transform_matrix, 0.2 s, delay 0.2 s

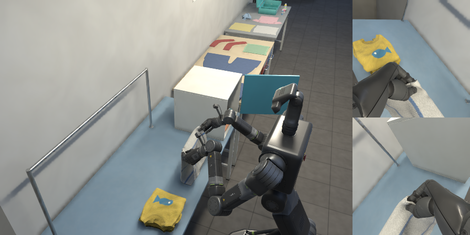R 531 -212 248, 56 63 -54, 51 -78 -37, 0, tips 15 40 125, 22 51 126, 3 48 126, -12 47 122, -27 49 109. L 508 33 248, 67 -52 -54, -36 -85 38, 0, tips 15 -39 125, 22 -53 126, 3 -51 127, -13 -47 122, -28 -49 109. Base. Camera -109 1195 1439, 41 -71 -58, -87 -49 -2
right matrix: 0.651 0.507 0.565 0.531 0.060 -0.776 0.628 -0.212 0.756 -0.375 -0.536 0.248; gripper: 0.000; thumb: 0.015 0.040 0.125; index: 0.022 0.051 0.126; middle: 0.003 0.048 0.126; ring: -0.012 0.047 0.122; little: -0.027 0.049 0.109
left matrix: 0.653 -0.360 0.666 0.508 0.058 -0.853 -0.518 0.033 0.755 0.377 -0.536 0.248; gripper: 0.000; thumb: 0.015 -0.039 0.125; index: 0.022 -0.053 0.126; middle: 0.003 -0.051 0.127; ring: -0.013 -0.047 0.122; little: -0.028 -0.049 0.109
base: 0.000 0.000 0.000

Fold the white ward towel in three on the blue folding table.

right matrix: 0.798 0.414 0.438 0.567 0.069 -0.785 0.616 -0.212 0.599 -0.461 -0.655 0.212; thumb: 0.022 0.085 0.096; index: 0.017 0.023 0.111; middle: 0.005 0.035 0.118
left matrix: 0.798 -0.267 0.541 0.543 0.071 -0.849 -0.524 0.038 0.599 0.457 -0.658 0.213; thumb: 0.022 -0.085 0.096; index: 0.017 -0.023 0.110; middle: 0.006 -0.035 0.117
